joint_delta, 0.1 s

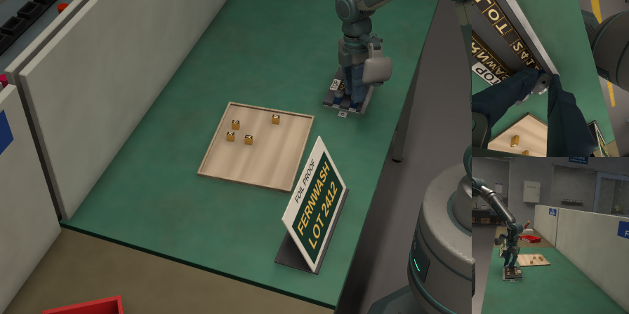R joints 55 23 111 4 59 -79, 292 -347 48, -9 22 -97, -37 90 24, 23. Torso joints 39. Base. Camera 547 1065 1225, 3 -71 -70, -100 -2 -3

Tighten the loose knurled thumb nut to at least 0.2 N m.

R509498504523494571490 B500500500
